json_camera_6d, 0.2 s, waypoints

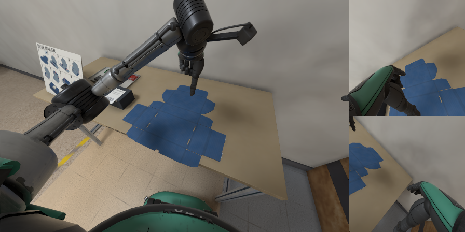R 413 0 241, 2 63 77, 17 -76 62, 96, tips 15 -12 123, 21 106 124, 4 106 125, -13 107 122, -28 104 102. L 68 -122 411, 2 63 77, -17 76 -62, 71, tips 15 12 123, 15 -104 124, 6 -43 77, -10 -39 71, -22 -39 62. Base. Head 10 45. Camera 1310, -2 -63 -77
{"right": {"position": [0.413, 0.000, 0.241], "rotation": [-0.984, -0.123, 0.125, 0.174, -0.763, 0.622], "gripper": 0.096, "thumb": [0.015, -0.012, 0.123], "index": [0.021, 0.106, 0.124], "middle": [0.004, 0.106, 0.125], "ring": [-0.013, 0.107, 0.122], "little": [-0.028, 0.104, 0.102]}, "left": {"position": [0.068, -0.122, 0.411], "rotation": [0.985, 0.123, -0.124, -0.174, 0.763, -0.622], "gripper": 0.071, "thumb": [0.015, 0.012, 0.123], "index": [0.015, -0.104, 0.124], "middle": [0.006, -0.043, 0.077], "ring": [-0.010, -0.039, 0.071], "little": [-0.022, -0.039, 0.062]}, "base": [0.000, 0.000, 0.000], "head": [0.176, 0.780]}

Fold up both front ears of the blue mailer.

{"right": {"position": [0.413, 0.000, 0.241], "rotation": [-0.984, -0.123, 0.125, 0.174, -0.764, 0.622], "gripper": 0.096, "thumb": [0.015, -0.012, 0.123], "index": [0.020, 0.106, 0.124], "middle": [0.004, 0.102, 0.125], "ring": [-0.013, 0.107, 0.122], "little": [-0.028, 0.104, 0.102]}, "left": {"position": [0.068, -0.122, 0.411], "rotation": [0.985, 0.123, -0.125, -0.174, 0.763, -0.622], "gripper": 0.071, "thumb": [0.015, 0.012, 0.123], "index": [0.015, -0.106, 0.124], "middle": [0.006, -0.044, 0.075], "ring": [-0.010, -0.040, 0.067], "little": [-0.022, -0.039, 0.060]}, "base": [0.000, 0.000, 0.000], "head": [0.176, 0.780]}
